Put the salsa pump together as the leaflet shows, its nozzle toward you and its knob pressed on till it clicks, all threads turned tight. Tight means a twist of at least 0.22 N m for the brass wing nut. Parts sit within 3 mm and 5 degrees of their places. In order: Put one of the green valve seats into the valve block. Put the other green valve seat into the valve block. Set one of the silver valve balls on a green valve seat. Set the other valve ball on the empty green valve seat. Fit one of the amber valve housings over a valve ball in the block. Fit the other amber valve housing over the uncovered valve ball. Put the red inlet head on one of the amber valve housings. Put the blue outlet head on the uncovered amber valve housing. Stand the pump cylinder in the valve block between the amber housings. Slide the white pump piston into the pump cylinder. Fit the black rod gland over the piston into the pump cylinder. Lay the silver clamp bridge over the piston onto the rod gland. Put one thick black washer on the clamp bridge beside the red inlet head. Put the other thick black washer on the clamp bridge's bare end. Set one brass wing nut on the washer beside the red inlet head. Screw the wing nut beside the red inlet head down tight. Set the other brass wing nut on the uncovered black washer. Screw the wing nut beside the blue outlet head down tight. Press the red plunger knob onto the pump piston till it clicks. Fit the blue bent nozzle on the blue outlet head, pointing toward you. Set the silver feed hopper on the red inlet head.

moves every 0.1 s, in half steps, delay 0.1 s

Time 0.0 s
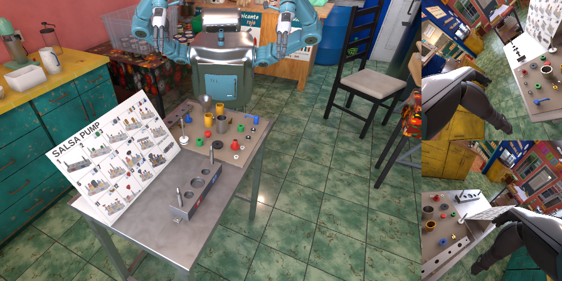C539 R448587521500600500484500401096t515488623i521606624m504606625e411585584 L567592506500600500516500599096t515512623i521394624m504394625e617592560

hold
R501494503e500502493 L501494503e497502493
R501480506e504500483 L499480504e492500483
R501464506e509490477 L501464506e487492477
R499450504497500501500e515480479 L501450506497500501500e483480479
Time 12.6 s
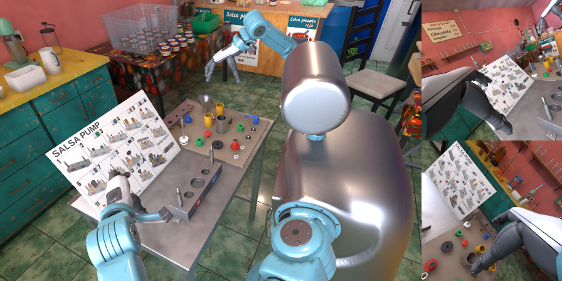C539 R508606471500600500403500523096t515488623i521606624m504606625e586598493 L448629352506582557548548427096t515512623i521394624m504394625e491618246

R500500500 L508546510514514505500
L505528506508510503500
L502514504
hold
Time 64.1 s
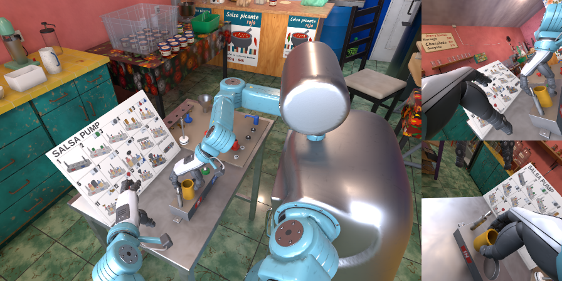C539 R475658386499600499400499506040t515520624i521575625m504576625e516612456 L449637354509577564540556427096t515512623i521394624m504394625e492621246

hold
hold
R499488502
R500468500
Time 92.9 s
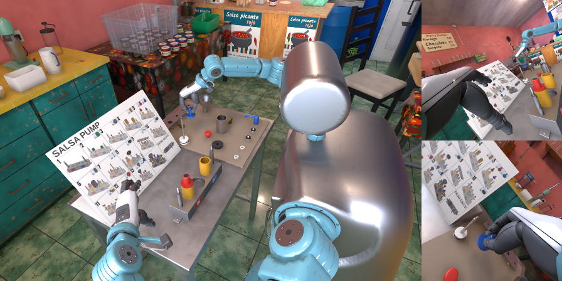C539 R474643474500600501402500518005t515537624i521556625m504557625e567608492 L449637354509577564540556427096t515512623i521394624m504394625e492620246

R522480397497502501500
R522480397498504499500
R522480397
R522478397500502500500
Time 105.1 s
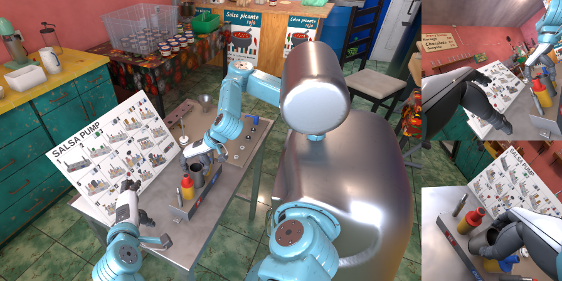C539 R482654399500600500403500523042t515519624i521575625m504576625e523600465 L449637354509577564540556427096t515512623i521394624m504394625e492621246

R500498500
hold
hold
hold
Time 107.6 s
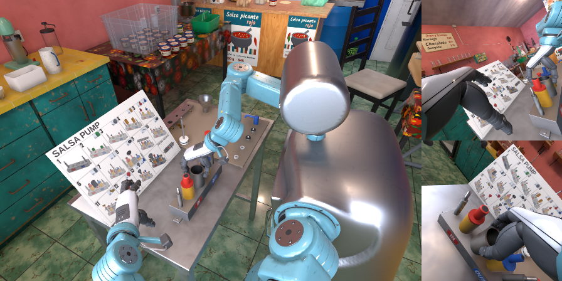C539 R482657399500600500403500523042t515519624i521575625m504576625e522602465 L449637354509577564540556427096t515512623i521394624m504394625e492621246

R498500503
hold
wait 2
R500500500
R500504500
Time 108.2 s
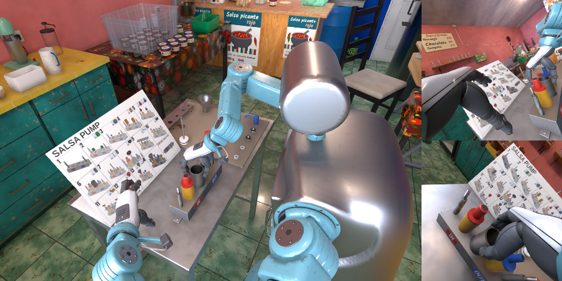C539 R482657400500600500403500523042t515518624i521575625m504576625e523602465 L449637354509577564540556427096t515512623i521394624m504394625e492621246

R500508500
R501508498
R501506498
hold
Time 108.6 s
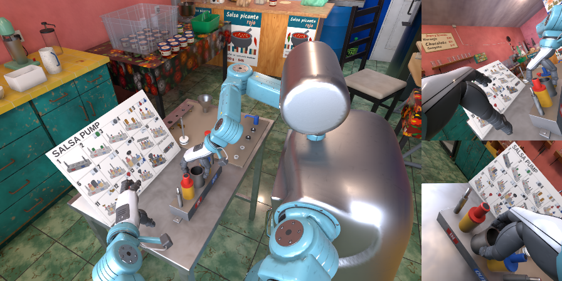C539 R482659399500600500403500523042t515519624i521575625m504576625e522603465 L449637354509577564540556427096t515512623i521394624m504394625e492621246

hold
Rt501517496i500489498m500494498
Rt500504500i500497500m500499500
Rt500499500i500501500m500501500
Rt500499500i500502500m500501500
Rt500499500i500502500m500502500
Rt500498500i500502500m500502500
Rt500492500i500507500m500507500
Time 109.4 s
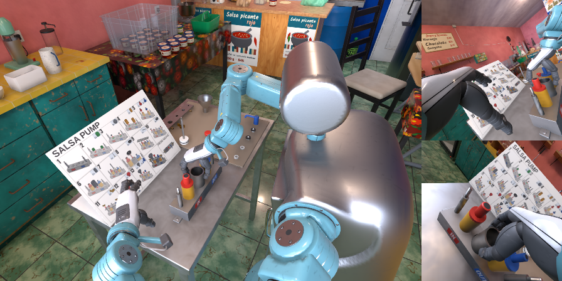C539 R482659399500600500403500523048t515516624i521578625m503579625e522603465 L449637354509577564540556427096t515512623i521394624m504394625e492621246

Rt500493500m500505500
Rt500496500i500503500
Rm501500500
R500496500
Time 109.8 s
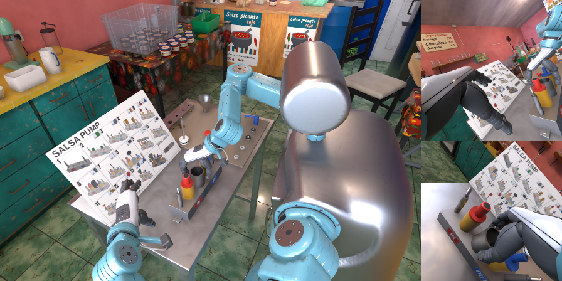C539 R482659399500600500403500523059t515510624i521583625m504584625e522603465 L449637354509577564540556427096t515512623i521394624m504394625e492621246

R500476500
R497454508
R492436529
R486432553t500504500i500496500m500496500
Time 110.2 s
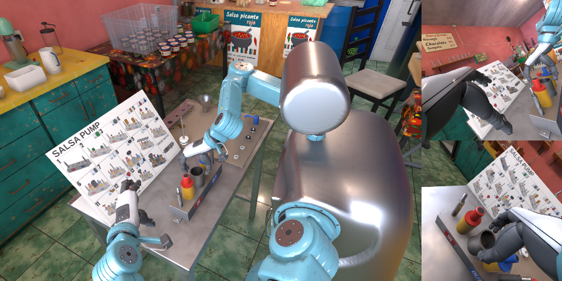C539 R481650402500600500403500523058t515510624i521583625m504583625e525599467 L449637354509577564540556427096t515512623i521394624m504394625e492621246

R481446577t500510500i500490500m500490500e555476547
R477464593t500512500i500488500m500488500e565486554
R474474601t500511500i500488500m500488500e566500552
R473480603t500510500i500495500m500495500
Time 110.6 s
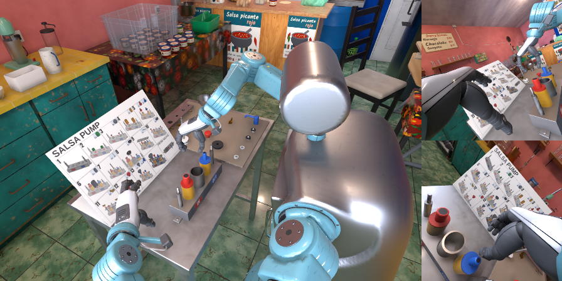C539 R477641420500600500403500523036t515521624i521571625m504572626e538596478 L449638354509577564540556427096t515512623i521394624m504394625e492621246

R473484603t500503500i500495500m500495500
R473486603t500503500
R473486603t500503499i500496499m500497499
R473486603t500501500i500499500m500499500
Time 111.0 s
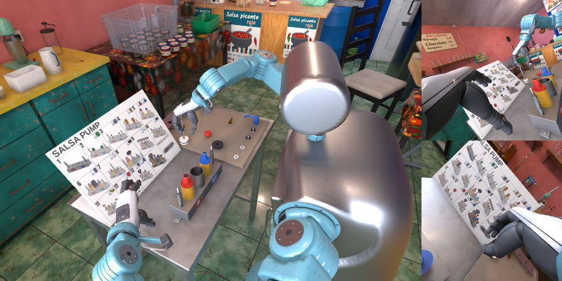C539 R471638442500600500403500523026t515526624i521566625m504567625e549599486 L449637354509577564540556427096t515512623i521394624m504394625e492621246

R474488601t500503500i500498500m500499500e533504515
R477492598t501508498i499495499m500497499e527500511
R479496587t500501500i500501500m499500500
R483504568t500498500m500501500
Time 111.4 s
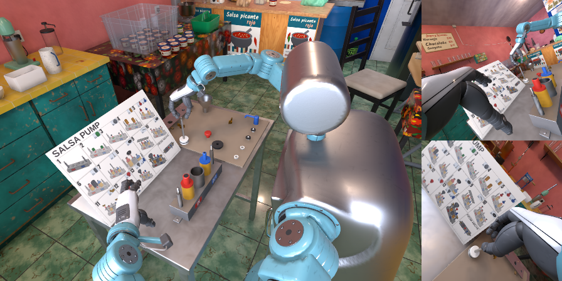C539 R466636463500600500403500523018t516531623i521563625m504565625e555600488 L449637354509577564540556427096t515512623i521394624m504394625e492621246

R488514538
R495516514
R501510503
hold
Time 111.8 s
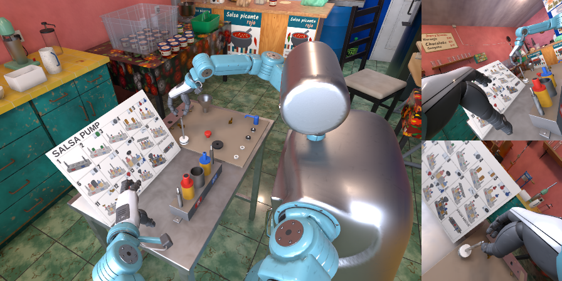C539 R464639468500600500403500523025t515527624i521566625m504567625e555602489 L449637354509577564540556427096t515512623i521394624m504394625e492621246

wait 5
R498500499
hold
hold
R500514500
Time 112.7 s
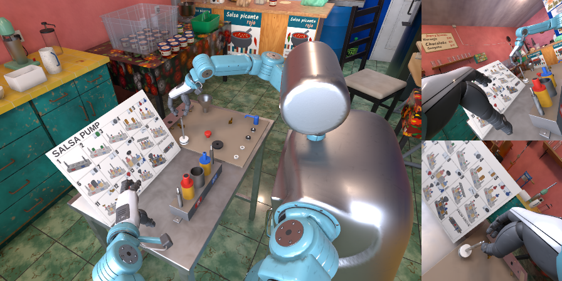C539 R464639468500600500403500523025t515527624i521566625m504567625e555602489 L449637354509577564540556427096t515512623i521394624m504394625e492621246

R500528500
R500540500
R500544500
R501546498
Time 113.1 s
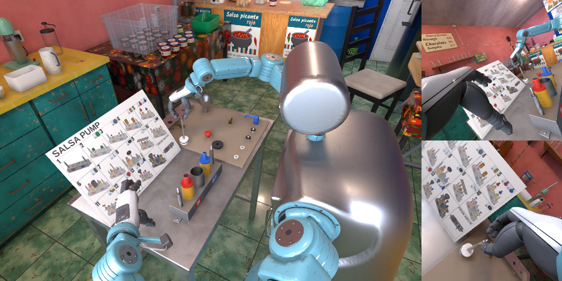C539 R464645468500600500403500523025t515527624i521566625m504567625e555605489 L449637354509577564540556427096t515512623i521394624m504394625e492621246

R500544500t500502500i500498500m500498500
R500534500t500504500i500496500m500495500
R500522500t500504500i500495500
Rt500504500i500495500m500495500
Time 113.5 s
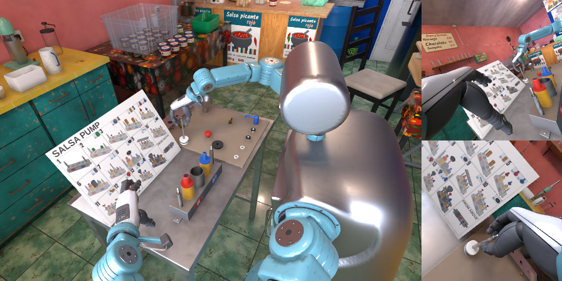C539 R464653468500600500403500523020t515529624i521564625m504564625e556608490 L449637354509577564540556427096t515512623i521394624m504394625e492621246

R500504500t500503500i500495500m500495500
Rt500503500i500495500m500495500
R500500500t500503500i500495500m500495500
Rt500504500i500495500m500495500
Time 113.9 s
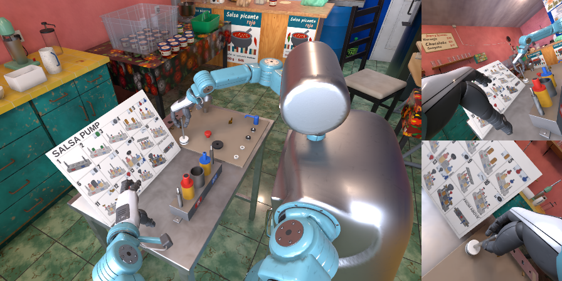C539 R464654468500600500403500523010t515533624i521558625m504558625e556608490 L449637354509577564540556427096t515512623i521394624m504394625e492621246

Ri500495500m500495500
Rt500504500i500495500m500495500
Rt500501499i500499499m500499499
Rt500505498i499498498m500499498
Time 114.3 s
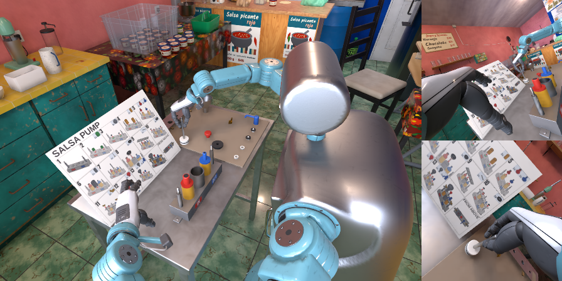C539 R464654468500600500403500523003t515536625i521553626m504554626e556608489 L449637354509577564540556427096t515512623i521394624m504394625e492621246

Rt500509497i499496498m500498498
R500496500t500506498i500498499
R501478496
R502454489i500497499m500496499e495476497
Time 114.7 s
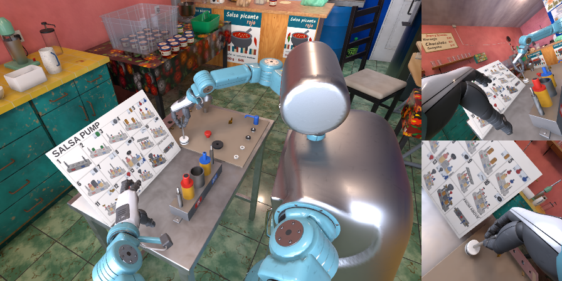C539 R464653468500600500403500523001t516537623i521552625m504555625e556608489 L449637354509577564540556427096t515512623i521394624m504394625e492621246

R508432467e492466494
R515420442t500505499m500496498e487460491
R521426420t500506498
R522438408t500508498i500497499m501496498
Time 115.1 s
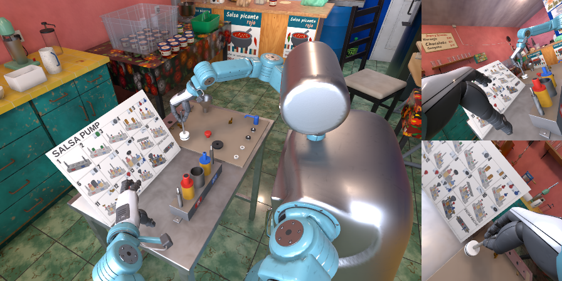C539 R466639459500600500403500523000t516537624i521551624m504554625e553600488 L449638354509577564540556427096t515512623i521394624m504394625e492621246

R524450400
R526456399i499496499
R527460397m500495498e458462469
R525462396t499508497m500494497e455454462
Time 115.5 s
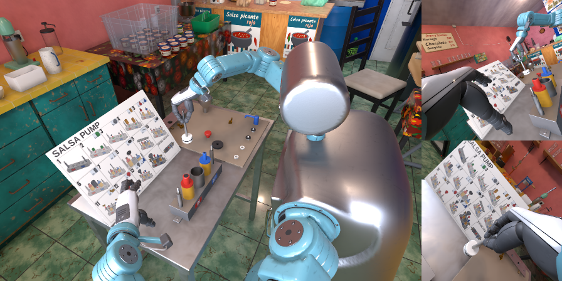C539 R472629438500600500403500523000t516538624i521551625m505555626e546593483 L449637354509577564540556427096t515512623i521394624m504394625e492620246

R525464396
R526466394
R526474394
R527488397
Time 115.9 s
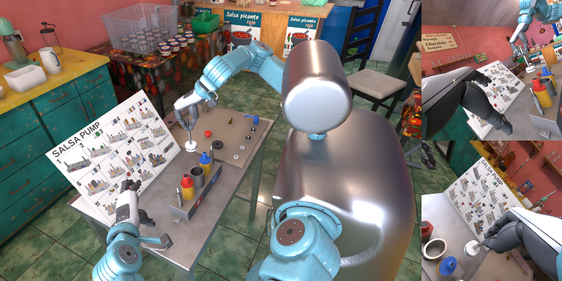C539 R477621416500600500403500523000t516538624i521551625m504554625e535584472 L449638354509577564540556427096t515512623i521394624m504394625e492620246

R521516415e459480450
R516538441
R509534470
R502520489
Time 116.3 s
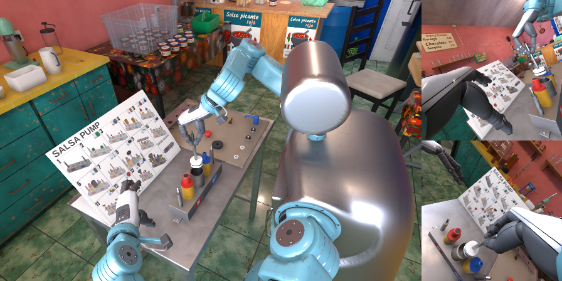C539 R482625400500600501403500523000t516538624i521551625m504554625e528582463 L449638354509577564540556427096t515512623i521394624m504394625e492620246

R500510500
R499508502
R500508500
R500506500
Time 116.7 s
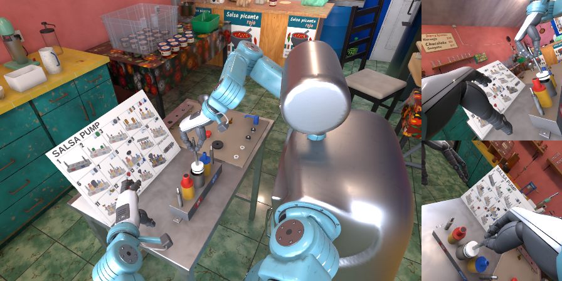C539 R482628399500600500403500523000t516538624i521551625m504554625e527583464 L449637354509577564540556427096t515512623i521394624m504394625e492620246

R500504500
hold
hold
hold
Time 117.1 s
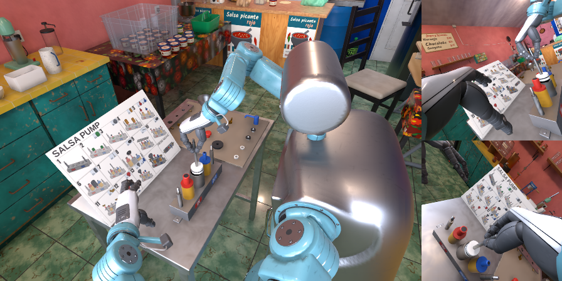C539 R482629399500600500403500523000t516538624i521551625m504554625e527584464 L449637354509577564540556427096t515512623i521394624m504394625e492620246

Rt498508497m500494497
hold
hold
R500500500501500503500
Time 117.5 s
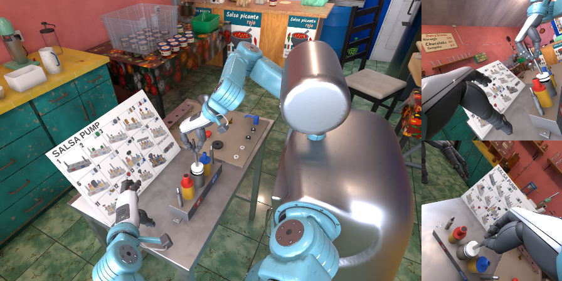C539 R482629399500600500403500523000t515538623i520550625m504554625e527584464 L449637354509577564540556427096t515512623i521394624m504394625e492620246

R500502500503500507500
R500502500503500507500
R500502500
R500504500
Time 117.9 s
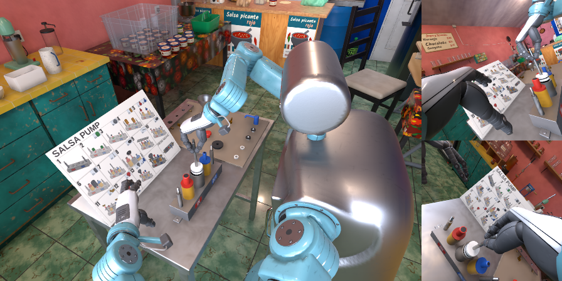C539 R482629399496600501403496523000t515538623i520550625m503554625e527584464 L449637354509577564540556427096t515512623i521394624m504394625e492620246

R500508500
R500512500
R500512500
R500510500
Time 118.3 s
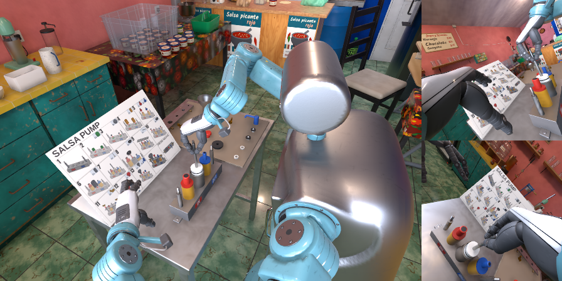C539 R482631399496600501403496523000t515538623i520550625m503554625e527585464 L449637354509577564540556427096t515512623i521394624m504394625e492620246

R500510500
R500512500
R500512500
R500510500
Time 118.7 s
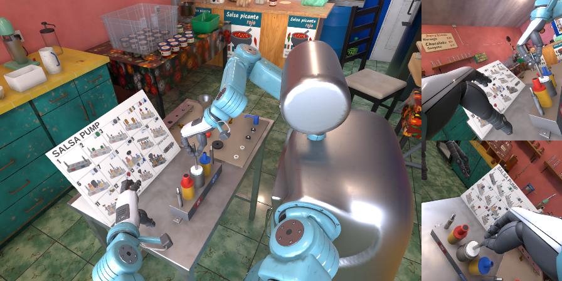C539 R481634399496600501403496523000t515538623i520550625m503554625e526586464 L449637354509577564540556427096t515512623i521394624m504394625e492620246

R500510500
R500510500
R500512500
R502512501
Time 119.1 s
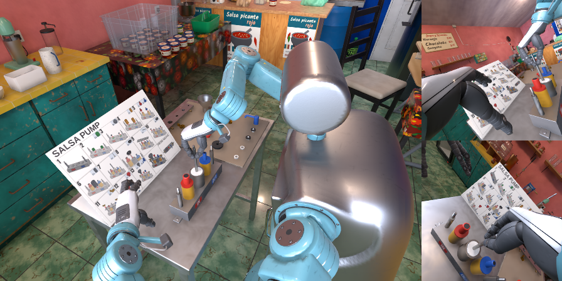C539 R481636399496600501403496523000t515538623i520550625m503554625e526587464 L449637354509577564540556427096t515512623i521394624m504394625e492620246

R502510501
R500510500
R500510500
R500512500
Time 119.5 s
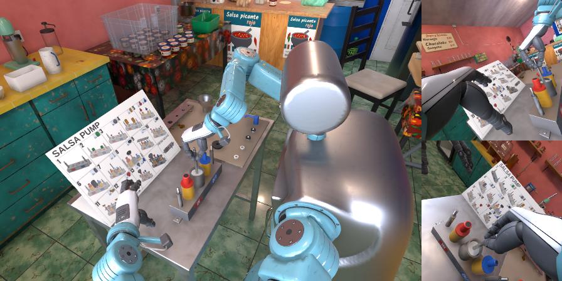C539 R482638399496600501403496523000t515538623i520550625m503554625e525589464 L449637354509577564540556427096t515512623i521394624m504394625e492620246

R500512500
R500510500e499498497
R500510500
R500510500
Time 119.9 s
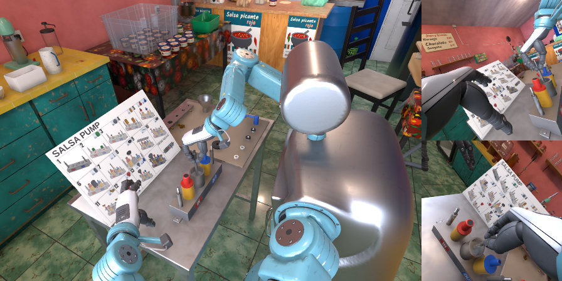C539 R482641399496600501403496523000t515538623i520550625m503554625e525589464 L449637354509577564540556427096t515512623i521394624m504394625e492620246

R500512500t498508498i500497499m501493497
R500510500
R500510500
R500510500
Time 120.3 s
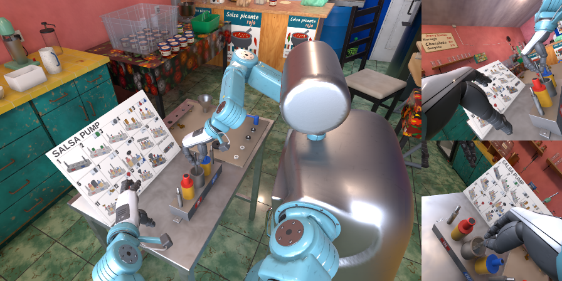C539 R482643399496600501403496523000t515537624i521550625m504554626e525591464 L449637354509577564540556427096t515512623i521394624m504394625e492620246

R500512500
R500512500
R500510500
R500510500
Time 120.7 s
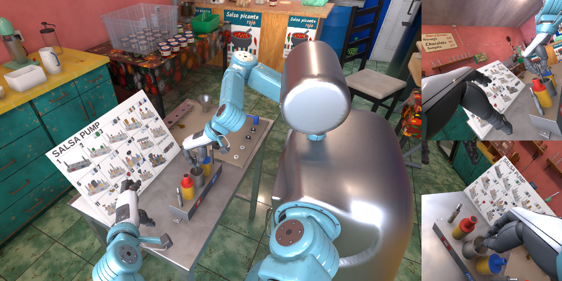C539 R481646399496600501403496523000t515537624i521550625m504554626e524592464 L449637354509577564540556427096t515512623i521394624m504394625e492620246

R500510500
R501510498
R501512498
hold
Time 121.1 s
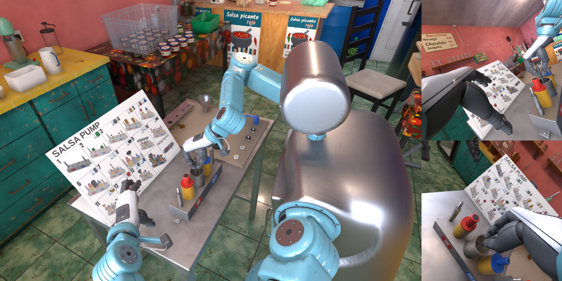C539 R482648399496600501403496523000t515537624i521550625m504554626e524594464 L449637354509577564540556427096t515512623i521394624m504394625e492620246

R498504499
hold
R500500500
Rt498509497i500498499m501493496
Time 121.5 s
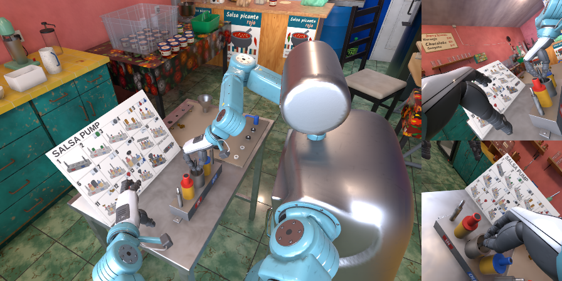C539 R481649399496600501403496523000t515537624i521550625m504554626e523594464 L449637354509577564540556427096t515512623i521394624m504394625e492620246

Rt499504499i500499500m500496498
Rt500499500i499500500m499500500
Ri500501500m500501500
Rt500498500i500502500m500502500
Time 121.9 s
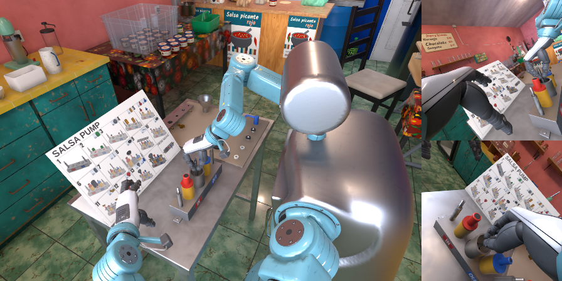C539 R482649399496600501403496523002t515536624i520551625m503554626e523594464 L449637354509577564540556427096t515512623i521394624m504394625e492620246

Rt500498500i500503500m501502500
Rt500497500i500503500m500503500
Rt500495500i500509500m500507500
Rt500497500m500505499
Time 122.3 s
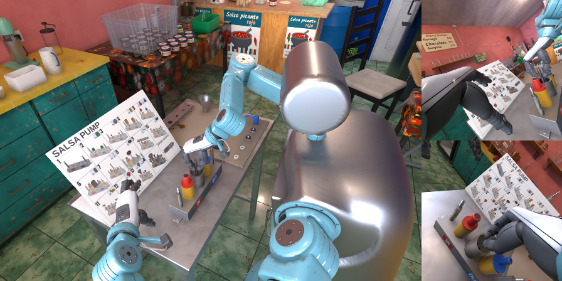C539 R481649399496600501403496523007t515534624i521554625m504557626e523594464 L449637354509577564540556427096t515512623i521394624m504394625e492620246

Rt500499500
hold
R500488500
R500466500
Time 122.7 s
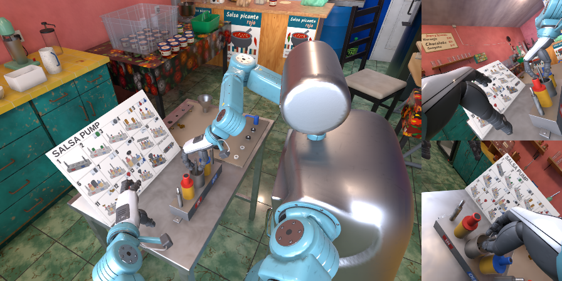C539 R482649399496600501403496523015t515532624i521561625m504562625e524594464 L449637354509577564540556427096t515512623i521394624m504394625e492620246

R503446509i500501500
R509434526500496500500e535464526
R519448554500492500500t500494500i500507500m500506500e559476552
R529480585499490497500t500488500i500512500m500512500
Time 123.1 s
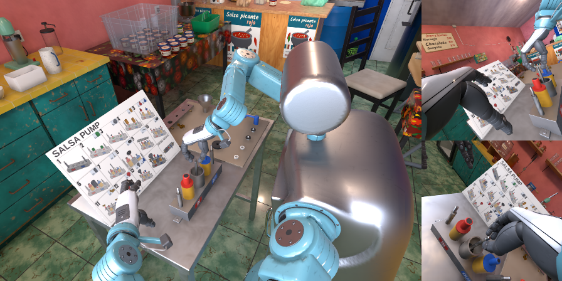C539 R483637403496600501402496521015t515532624i521562625m504562625e531588470 L449638354509577564540556427096t515512623i521394624m504394625e492621246

R535506604499488497500t500484500i500516500m500516500
R538520608499486497500t500482500i500517500m500518500
R536522607499486497500t500485500i500514500m500514500
R536524607499488497500
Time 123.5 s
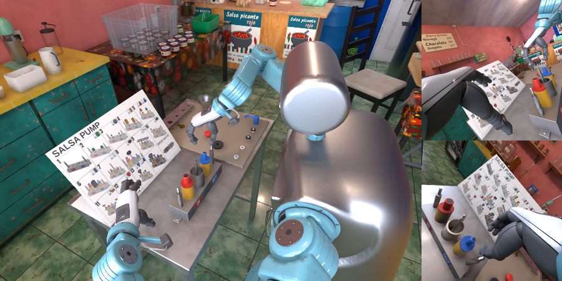C539 R490639424498600500401498512052t515514624i521580625m504581625e554596488 L449637354509577564540556427096t515512623i521394624m504394625e492621246

R535528604501488498500e627536538
R535534601501486498500
R534548596499488497500
R530566588499490497500
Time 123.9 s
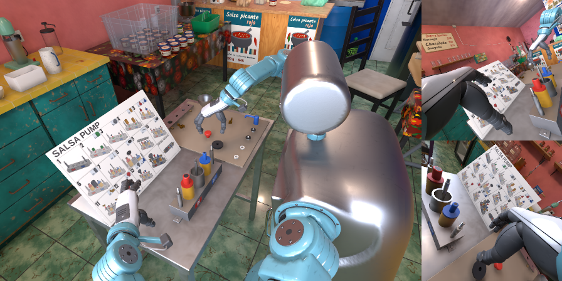C539 R497645446499600500400499503064t515507624i521586625m504586625e581605494 L449637354509577564540556427096t515512623i521394624m504394625e492620246

R521578568501492498500
R515580542501494498500
R508568520
R502548508
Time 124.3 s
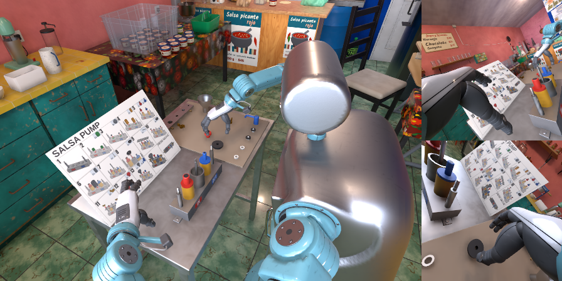C539 R502661458500600500400500497064t515507624i521586625m504586625e591611493 L449637354509577564540556427096t515512623i521394624m504394625e492620246

R499526502
hold
R501502498
hold
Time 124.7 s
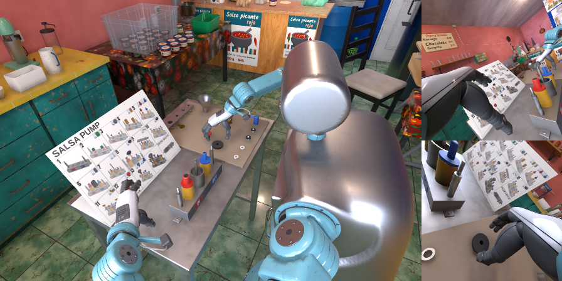C539 R502666459500600500400500497064t515507624i521586625m504586625e591611493 L449637354509577564540556427096t515512623i521394624m504394625e492620246

hold
hold
R500510500
R500524500
R500534500
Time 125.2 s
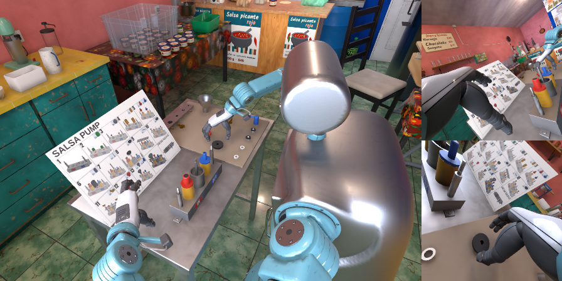C539 R502668459500600500400500497064t515507624i521586625m504586625e590612493 L449637354509577564540556427096t515512623i521394624m504394625e492620246

R500536500t501503500i500496500m500497500
R500530500t501509500i500490500m500492500
R500520500t500512500i500487500m500488500
Rt500512500i500489500m500488500
